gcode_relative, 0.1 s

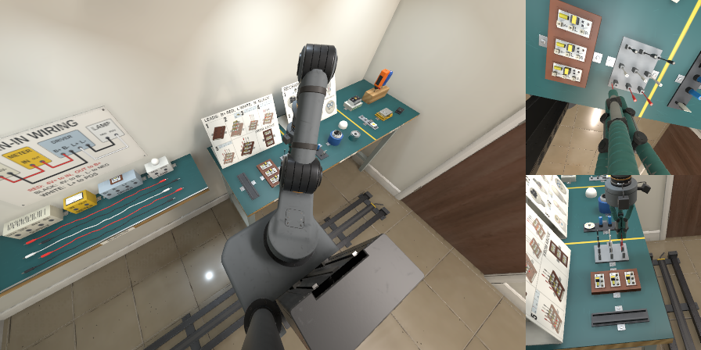R 414 -316 131, 0 0 -100, 86 -50 0, 4. Camera -3 131 893, 45 -28 -85, -54 -84 0

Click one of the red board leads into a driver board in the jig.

G91 G1 X10.5 Y17.1 Z-0.5 A0.0 B0.0 C0.0 S0.0
